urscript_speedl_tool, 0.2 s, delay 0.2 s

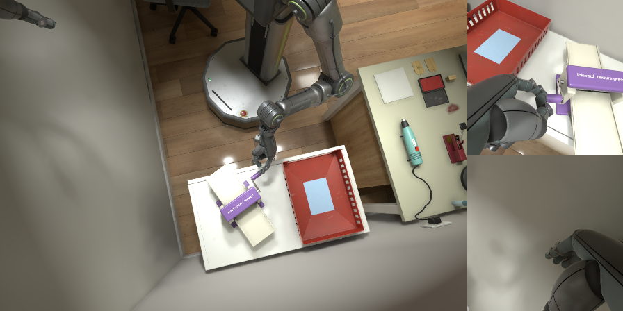R -392 524 282, 0 100 0, -73 0 -69, 114, tips 18 -13 147, 25 124 148, 5 125 149, -15 125 145, -33 123 122. L 59 1261 187, -64 73 -23, -70 -44 56, 0, tips 39 -92 113, 34 -130 144, 6 -48 76, -11 -45 70, -26 -45 65. Camera 1415, -1 99 16, 100 1 0

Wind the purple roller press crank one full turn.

speedl(in_tool([0.000, 0.000, 0.000, 0.00, 0.00, 0.00]), a=5) # right
rq_move(0) # right
set_thumb([0.000, 0.000, 0.000]) # right
set_index([0.000, 0.000, 0.000]) # right
set_middle([0.000, 0.000, 0.000]) # right
set_ring([0.000, 0.000, 0.000]) # right
set_little([0.000, 0.000, 0.000]) # right
speedl(in_tool([-0.052, -0.045, 0.073, 0.00, 0.00, 0.00]), a=5) # left
rq_move(255) # left
set_thumb([0.000, 0.000, 0.000]) # left
set_index([0.000, 0.000, 0.000]) # left
set_middle([0.000, 0.000, 0.000]) # left
set_ring([0.000, 0.000, 0.000]) # left
set_little([0.000, 0.000, 0.000]) # left
